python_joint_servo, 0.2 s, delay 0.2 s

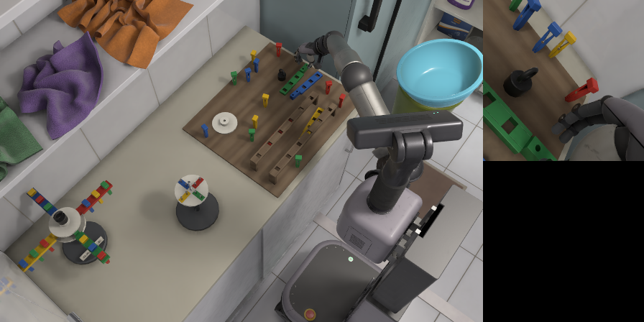R joints 111 25 -31 55 68 -40 -77, 593 -465 833, 0 0 -100, 100 0 0, 28, tips 13 19 105, 20 59 105, 5 60 105, -8 34 56. Torso joints 701. Base. Camera -22 568 2282, 33 -34 -88, -77 -63 -4
arm.servo_j([1.944, 0.437, -0.549, 0.952, 1.187, -0.704, -1.344])
arm.gripper.move(0.028)
arm.move_thumb(0.013, 0.019, 0.105)
arm.move_index(0.020, 0.059, 0.105)
arm.move_middle(0.005, 0.060, 0.105)
arm.move_ring(-0.008, 0.034, 0.056)
torso.move(0.701)
base.move(0.000, 0.000, 0.000)

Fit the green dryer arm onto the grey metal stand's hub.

arm.servo_j([1.898, 0.454, -0.514, 0.928, 1.198, -0.688, -1.371])
arm.move_middle(0.005, 0.059, 0.105)
arm.move_ring(-0.008, 0.034, 0.055)
